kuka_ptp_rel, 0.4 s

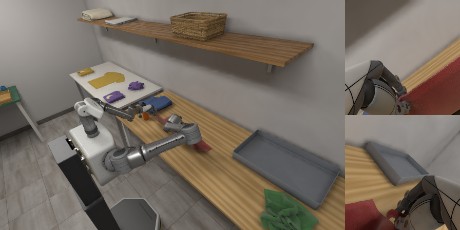R joints 90 43 -100 109 62 -105 149, 661 -193 129, 10 -18 -98, 45 -87 21, 3, tips 18 44 134, 26 63 136, 6 63 136, -11 56 132. L joints 41 77 -68 118 -7 -42 96, 662 317 127, 47 -6 -88, -87 10 -48, 0, tips 18 -46 133, 24 -61 134, 5 -54 136, -11 -52 131. Torso joints 693. Base. Camera -89 -928 1131, 49 65 -58, 75 -66 -9

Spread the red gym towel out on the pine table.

R: PTP_REL {A1 -2.73, A2 -0.23, A3 -1.59, A4 4.58, A5 -1.69, A6 -1.10, A7 5.63}
R: GRIP(0.0)
L: PTP_REL {A1 -7.14, A2 -0.10, A3 1.51, A4 1.89, A5 -7.63, A6 -1.05, A7 3.36}
